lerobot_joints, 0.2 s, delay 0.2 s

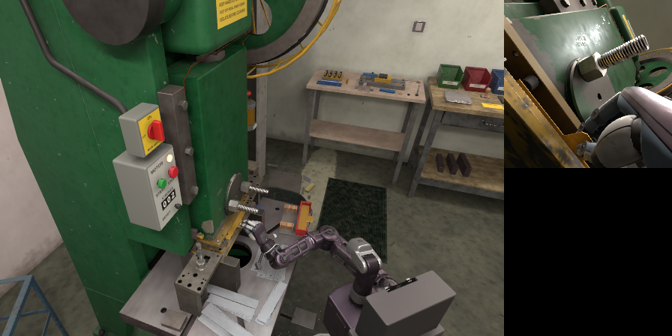R joints 95 -9 -84 97 -32 -76 93, 457 271 934, 86 51 3, -3 1 100, 0, tips 10 36 103, 19 43 105, 5 43 105, -9 36 47, -18 35 43. Torso joints 267. Base. Camera -434 581 1866, 76 -30 -57, -37 -93 0
{"j1.pos": 95.1, "j2.pos": -9.4, "j3.pos": -83.5, "j4.pos": 97.5, "j5.pos": -32.4, "j6.pos": -75.9, "j7.pos": 93.2, "grip.pos": 0, "thumb_x.pos": 10.3, "thumb_y.pos": 35.8, "thumb_z.pos": 103.3, "index_x.pos": 19.3, "index_y.pos": 43.2, "index_z.pos": 105.2, "middle_x.pos": 5.4, "middle_y.pos": 43.1, "middle_z.pos": 104.6, "ring_x.pos": -8.7, "ring_y.pos": 36.1, "ring_z.pos": 46.9, "little_x.pos": -18.4, "little_y.pos": 35.5, "little_z.pos": 42.6, "t1.pos": 267.1, "forward.pos": 0.0, "left.pos": 0.0, "turn_left.pos": 0.0}

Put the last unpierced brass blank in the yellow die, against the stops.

{"j1.pos": 95.3, "j2.pos": -9.7, "j3.pos": -83.4, "j4.pos": 97.3, "j5.pos": -31.6, "j6.pos": -75.2, "j7.pos": 92.8, "grip.pos": 0, "thumb_x.pos": 10.8, "thumb_y.pos": 32.4, "thumb_z.pos": 103.3, "index_x.pos": 19.4, "index_y.pos": 45.1, "index_z.pos": 105.2, "middle_x.pos": 4.8, "middle_y.pos": 46.1, "middle_z.pos": 105.5, "ring_x.pos": -8.9, "ring_y.pos": 36.4, "ring_z.pos": 46.8, "little_x.pos": -18.0, "little_y.pos": 35.5, "little_z.pos": 42.6, "t1.pos": 267.1, "forward.pos": 0.0, "left.pos": -0.1, "turn_left.pos": 0.0}
